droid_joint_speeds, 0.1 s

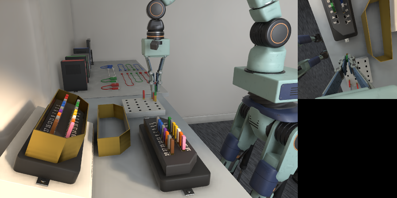R joints 1 24 -6 114 3 43 -98, 467 -47 155, 0 0 -100, 100 -1 0, 7. Torso joints 426. Base. Camera 675 810 394, -20 -93 -31, -98 21 -1

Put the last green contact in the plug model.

[-0.76, 0.00, -0.22, 0.03, 0.12, -0.02, 0.47, 1.00, 0.003, 0.000, 0.000, 0.00]
